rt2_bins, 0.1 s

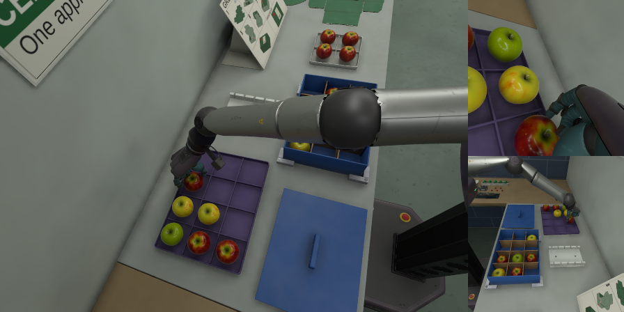R 775 139 50, 1 1 -100, 70 71 1, 42, tips 15 8 125, 15 85 126, 6 44 74, -10 40 66, -21 39 60. Base. Camera 451 376 770, 27 -42 -87, -94 -33 -13

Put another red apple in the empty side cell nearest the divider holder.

0 128 128 128 128 128 128 153 128 130 128 128 125 129 128 129 127 128 128 128 128 128 128 128 128 128
